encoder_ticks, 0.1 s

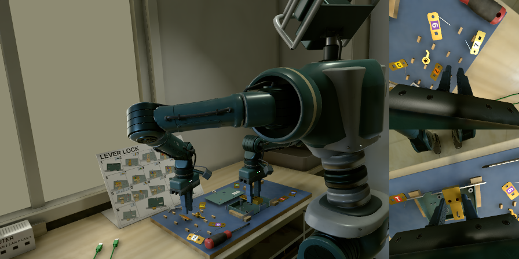R joints 50 15 -85 109 -129 96 90, 304 13 81, 2 1 -100, -1 100 1, 34. L joints 88 55 -118 110 -102 62 -107, 397 257 93, 0 -1 -100, -26 97 -1, 15. Torso joints 487. Base. Camera -350 806 550, 76 -62 -19, -64 -77 -7
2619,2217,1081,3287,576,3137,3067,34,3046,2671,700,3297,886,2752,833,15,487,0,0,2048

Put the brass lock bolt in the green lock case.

2605,2221,1069,3271,556,3111,3059,25,3046,2671,700,3297,886,2752,833,15,487,0,0,2048
